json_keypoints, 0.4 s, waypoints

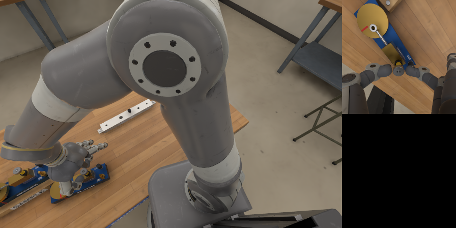R 235 395 96, 0 0 -100, 89 -46 0, 27, tips 0 -27 158, 30 111 168, 0 23 160, -30 110 169. Base. Camera 6 138 720, 51 -15 -85, -28 -96 0
{"arm": {"points": [234.8, 395.0, 215.5, 214.1, 405.5, 95.5, 255.7, 384.1, 95.6], "thumb": [0.0, -26.7, 157.6], "index": [30.3, 110.6, 168.4], "middle": [0.0, 23.4, 160.0], "ring": [-30.3, 109.9, 168.7]}, "base": [0.0, 0.0, 0.000]}

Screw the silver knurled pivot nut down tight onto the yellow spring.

{"arm": {"points": [234.9, 395.2, 215.3, 211.8, 392.0, 95.2, 258.6, 398.1, 95.3], "thumb": [0.0, -26.9, 157.7], "index": [30.3, 119.3, 161.4], "middle": [0.0, 23.6, 160.0], "ring": [-30.3, 123.6, 157.7]}, "base": [0.0, 0.0, -0.001]}
